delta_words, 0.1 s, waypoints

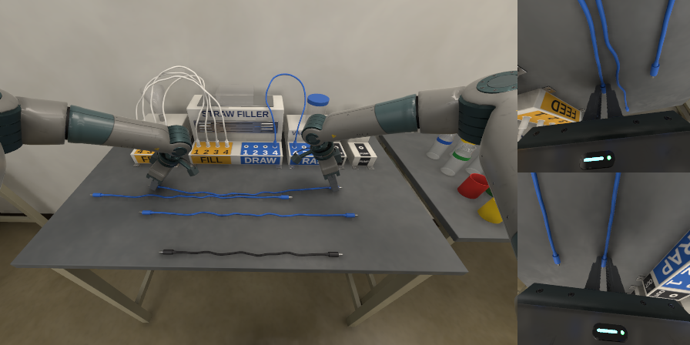R 272 549 508, 42 91 1, -1 0 100, 12. L -375 549 515, -56 82 11, -20 0 -98, 11. Base. Camera 570, 0 69 73, 100 0 0

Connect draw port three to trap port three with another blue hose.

R up 36 near 1 tipaway 0 close 12 L up 36 near 1 tipaway 0 close 11 B500501500
